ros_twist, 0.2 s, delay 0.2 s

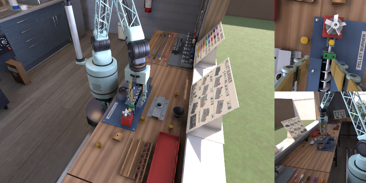R -467 -494 121, 0 -1 -100, 2 100 -1, 60. Base. Camera -1151 -692 823, 72 21 -66, 30 -95 3

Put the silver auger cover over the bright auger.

twist: {linear: {x: 0.128, y: -0.186, z: -0.057}, angular: {x: 0.00, y: 0.01, z: -0.03}}
gripper: {position: 0.060}
cmd_vel: {linear: {x: 0.000, y: 0.000}, angular: {z: 0.00}}
